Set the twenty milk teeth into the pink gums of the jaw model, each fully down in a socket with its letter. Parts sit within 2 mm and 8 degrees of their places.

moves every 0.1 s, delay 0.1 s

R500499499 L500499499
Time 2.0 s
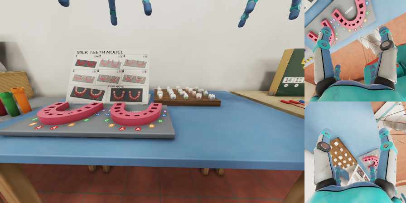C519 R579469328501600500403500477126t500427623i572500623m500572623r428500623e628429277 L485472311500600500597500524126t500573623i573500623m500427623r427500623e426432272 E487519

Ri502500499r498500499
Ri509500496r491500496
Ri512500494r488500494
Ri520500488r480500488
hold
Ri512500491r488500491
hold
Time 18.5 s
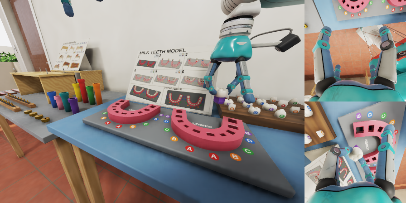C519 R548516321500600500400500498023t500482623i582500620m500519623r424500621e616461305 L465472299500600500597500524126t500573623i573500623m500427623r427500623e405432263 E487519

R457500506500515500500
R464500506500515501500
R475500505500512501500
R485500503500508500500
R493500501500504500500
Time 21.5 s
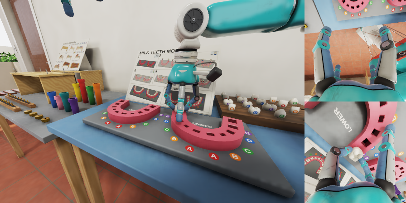C519 R528530326500600502403500525024t500482624i583500619m500519623r425500622e599469313 L465472299500600500597500524126t500573623i573500623m500427623r427500623e405432263 E487519

R501496500t500497500m500503500
R501493499t500496500i499500501m500504500
R500487499t500488500i506500496m500512500r491500495
R500481498t500488499i509500494r487500492
R505481496500501500500i507500495r484500490
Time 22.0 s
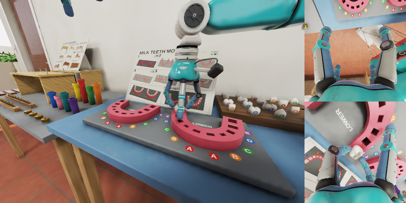C519 R528528326500600502403500525035t500476624i584500618m500525623r422500621e599468313 L465472300500600500597500524126t500573623i573500623m500427623r427500623e405432263 E487519

R512485494500503501500i505500496r488500492
R520491490500503502500t500499500i503500497
R528497487500503503500i503500497r496500496e531494485
R539499485501504503500i504500497r498500498
R548499485501504503500i504500497
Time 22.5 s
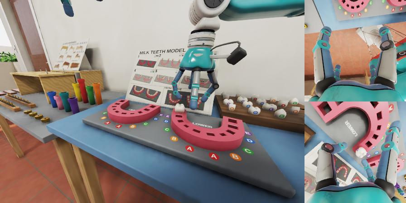C519 R537522323497600502404497529053t500467623i589500615m500533623r406500610e609464309 L465472300500600500597500524126t500573623i573500623m500427623r427500623e405432263 E487519

R553499488500504502500i504500496
R554499493500503502500i503500497
R553499500500503503500i503500497
R553499507500504503500i506500494
R549499519501504502500
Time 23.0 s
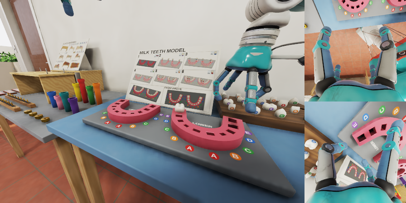C519 R565522318492600503407491536053t500467623i591500613m500533623r404500609e635460287 L465471299500600500597500524126t500573623i573500623m500427623r427500623e405432263 E487519

R543499529501503502500
R533502539500503502500i503500497e501499498
R522505545i503500497
R511507544501501500500
R503508538
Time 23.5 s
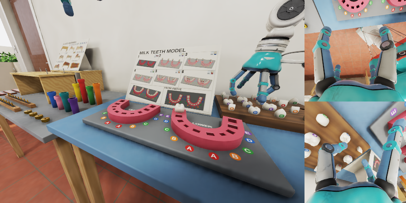C519 R586524338488599504410488542053t500467623i593500612m500533623r404500609e638460283 L465472299500600500597500524126t500573623i573500623m500427623r427500623e405432263 E487519

R499506527
R498504516500500500500
R499502507
hold
hold
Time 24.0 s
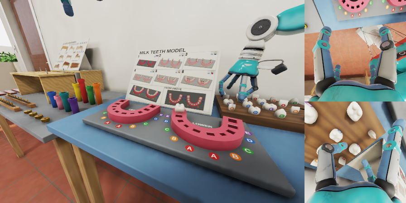C519 R586527349488599504410488542053t500467623i593500612m500533623r404500609e634463289 L465472299500600500597500524126t500573623i573500623m500427623r427500623e405432263 E487519

hold
hold
R498506502501500499500t500505500m500495500
R496513505502500499500
R497513504t500505500m500495500
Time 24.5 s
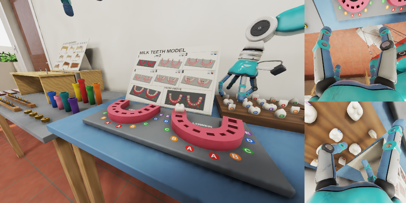C519 R586528350489599505410488542051t500468623i593500612m500533623r404500609e634464290 L465471299500600500597500524126t500573623i573500623m500427623r427500623e405432263 E487519

R499510501t500505500m500495500
R500506499t500505500m500495500
R500503499t500505500m500495500
R500501499t500505500m500495500
Rt500505500m500495500
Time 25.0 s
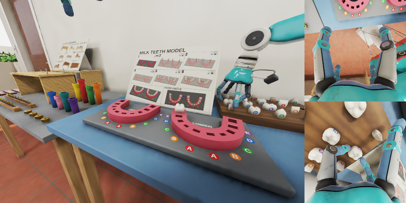C519 R585534351489599506410488541034t500477623i593500612m500524623r404500609e633467291 L465472299500600500597500524126t500573623i573500623m500427623r427500623e405432263 E487519

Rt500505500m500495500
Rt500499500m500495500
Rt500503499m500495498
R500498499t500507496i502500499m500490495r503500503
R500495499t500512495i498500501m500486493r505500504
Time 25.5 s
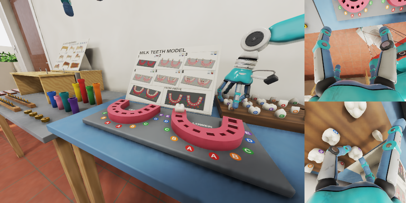C519 R585534351489599506410488541030t500478624i593500612m500521624r404500609e633467291 L465472299500600500597500524126t500573623i573500623m500427623r427500623e405432263 E487519

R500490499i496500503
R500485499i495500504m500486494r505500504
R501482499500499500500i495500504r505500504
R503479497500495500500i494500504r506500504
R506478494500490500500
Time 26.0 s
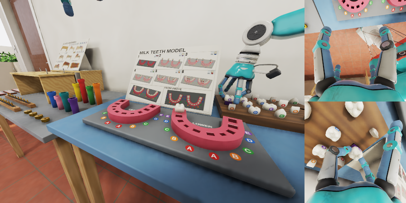C519 R585528351489599506409488540027t500480623i588500615m500521623r411500615e634464290 L465472299500600500597500524126t500573623i573500623m500427623r427500623e405432263 E487519

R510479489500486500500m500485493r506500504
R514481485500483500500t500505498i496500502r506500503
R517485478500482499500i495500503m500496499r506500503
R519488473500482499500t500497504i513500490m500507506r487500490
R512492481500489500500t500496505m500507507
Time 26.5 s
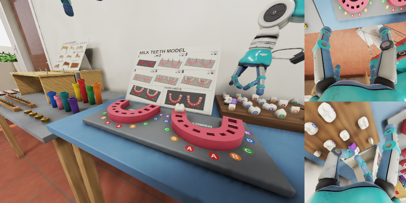C519 R591519344489599502402488515002t500491618i582500619m500506616r420500619e638460283 L465472300500600500597500524126t500573623i573500623m500427623r427500623e405432263 E487519

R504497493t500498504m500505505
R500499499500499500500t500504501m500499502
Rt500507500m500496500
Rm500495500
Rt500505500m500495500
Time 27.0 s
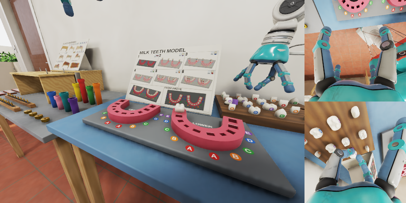C519 R594517339488599501401488505006t500491623i596500609m500511623r404500609e641458278 L465472300500600500597500524126t500573623i573500623m500427623r427500623e405432263 E487519

Rt500502500m500499500
R500500500500497500500t500487500m500511500
R500500501500493500500t500481500m500520500
R500502503500489501500t500482499
R501503504500485501500t500488500
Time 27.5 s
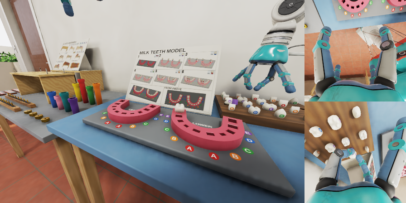C519 R594517339488599500401488500016t500485623i596500608m500515623r404500609e640458279 L465471299500600500597500524126t500573623i573500623m500427623r427500623e405432263 E487519

R501504504501482501500
R501504504501482501500
R501504504500482501500
R501504505500482501500
R500504505500482501500
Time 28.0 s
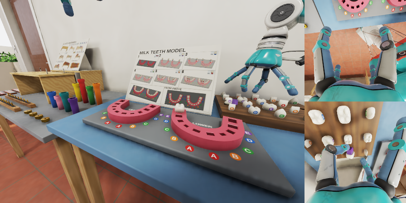C519 R595520342487599496406486468041t500473623i596500608m500527623r404500609e639461282 L465471299500600500597500524126t500573623i573500623m500427623r427500623e405432263 E487519

R500504504500482501500
R500504504501482501500
R500504504501482501500
R501503504500482501500
R501503505500483501500
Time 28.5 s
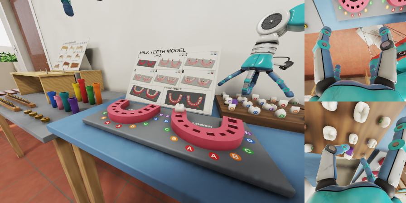C519 R595523345486599492423484438041t500473623i596500608m500527623r404500609e637464286 L465471299500600500597500524126t500573623i573500623m500427623r427500623e405432263 E487519

R500504505501483501500
R500504504501482501500e494502508
R501503503500485501500
R500501502500490500500
R500500501500495500500
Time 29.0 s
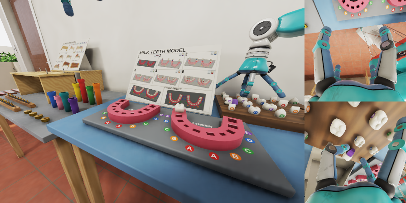C519 R595526347488598487449482416041t500473623i596500608m500527623r404500609e634467290 L465471299500600500597500524126t500573623i573500623m500427623r427500623e405432263 E487519

R500499500
hold
hold
hold
R497501500
R492503500501499500500
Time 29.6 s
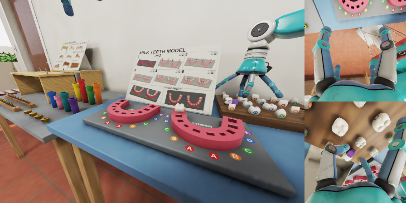C519 R595526348488598486452482414041t500473623i596500608m500527623r404500609e633467291 L465471299500600500597500524126t500573623i573500623m500427623r427500623e405432263 E487519

R488505502
R486506504500500500500
R486506504
R487507504
R491507503
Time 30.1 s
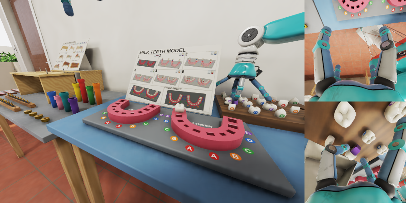C519 R588530350488598487452483414041t500473623i596500608m500527623r404500609e630469294 L465471299500600500597500524126t500573623i573500623m500427623r427500623e405432263 E487519

R494506501
R496504500
R497502499
hold
hold
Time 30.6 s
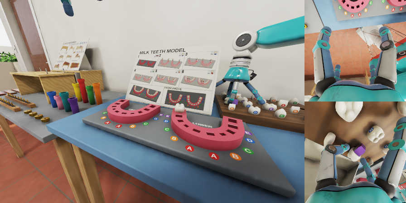C519 R585533350488598487452483414041t500473623i596500608m500527623r404500609e628471296 L465471299500600500597500524126t500573623i573500623m500427623r427500623e405432263 E487519

hold
R500498500t500506500m500495500
hold
Rm500494500
Rt500506500m500494500
Rt500506500m500494500
Rt500506500m500494500
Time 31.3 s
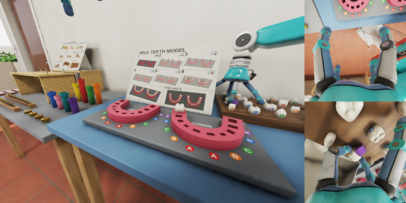C519 R585533351488598487452483414029t500479623i596500608m500522623r404500609e628472296 L465471299500600500597500524126t500573623i573500623m500427623r427500623e405432263 E487519

Rt500502499m500496499
Rt500505497i498500502m500491496r502500502
Rt500506496i495500504m500490494r504500503
Rt500508497m500489495r505500504
Rt500508497i495500504r505500504
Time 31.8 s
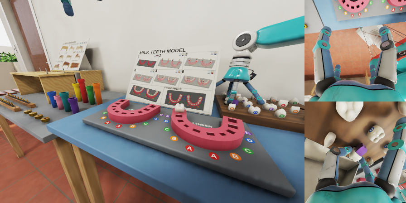C519 R585533351488598487452483414024t500481623i595500610m500519624r405500610e628471296 L465471299500600500597500524126t500573623i573500623m500427623r427500623e405432263 E487519

Ri495500504r505500504
Ri495500504r505500504
Ri494500504r506500504
Ri494500504r506500504
Ri494500504r506500503
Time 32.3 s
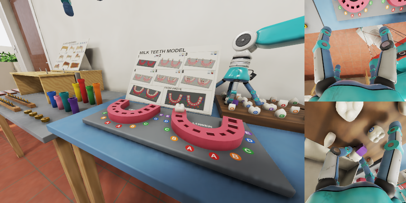C519 R585533351488598487452483414024t500482623i587500615m500520623r413500615e628472296 L465471299500600500597500524126t500573623i573500623m500427623r427500623e405432263 E487519

R501497499i494500503r506500503
R501495499
R502491500
R504487500
R507484498
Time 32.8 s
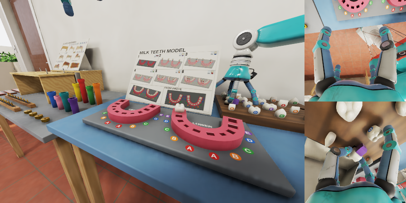C519 R585532351488598487452483414024t500482623i579500620m500520623r420500619e628471296 L465471299500600500597500524126t500573623i573500623m500427623r427500623e405432263 E487519

R510483497
R515482496
R519481494
R520483492
R520485492
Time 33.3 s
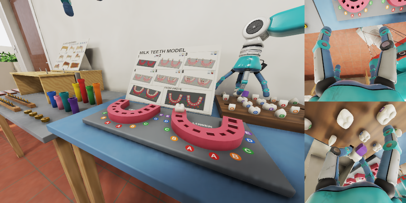C519 R592523349488598487452483414024t500482623i579500620m500520623r420500619e632467292 L465471300500600500597500524126t500573623i573500623m500427623r427500623e405432263 E487519

R518489493
R513493495
R508496496
R503497498
hold
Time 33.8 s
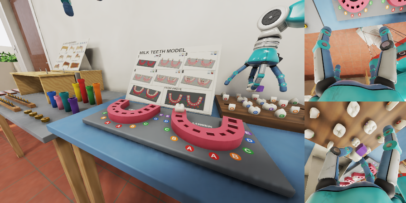C519 R600518346488598487452483414024t500482623i579500620m500520623r420500619e636464287 L465471299500600500597500524126t500573623i573500623m500427623r427500623e405432263 E487519

hold
hold
hold
R504499498500505500500
R507500497500510500500
R510500496499514501500
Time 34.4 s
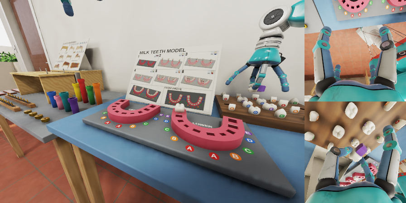C519 R602518346487598487446483418024t500482623i579500620m500520623r420500619e637464286 L465471299500600500597500524126t500573623i573500623m500427623r427500623e405432263 E487519

R512500495499518501500e506494491
R513500495499519500500
R513500495499519500500
R513501495498519501500
R512500496499519501500
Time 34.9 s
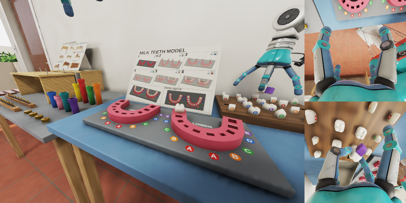C519 R608520344482598490421480442024t500482623i579500620m500520623r420500619e640461280 L465472299500600500597500524126t500573623i573500623m500427623r427500623e405432263 E487519

R512500495499519500500
R512500495499518500500
R512500496498518500500
R511500496498519500500
R511500495498519500500
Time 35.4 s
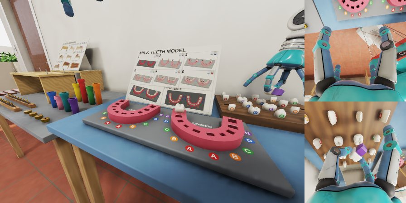C519 R614520342480598494407479471024t500482623i579500620m500520623r420500619e643460276 L465472299500600500597500524126t500573623i573500623m500427623r427500623e405432263 E487519

R511500495499519500500
R511500496499519500500
R510500496498518500500
R510500496498518499500
R510500496498519499500
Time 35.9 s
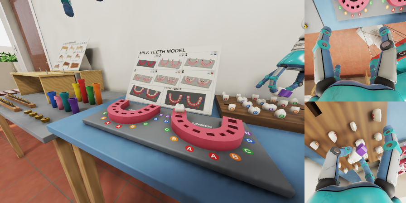C519 R621521340480598500403480511024t500482623i579500620m500520623r420500619e645457270 L465472300500600500597500524126t500573623i573500623m500427623r427500623e405432263 E487519

R510499496498519500500
R509500496499519500500
R509500496499519499500
R509499496498518499500
R509499497498518500500
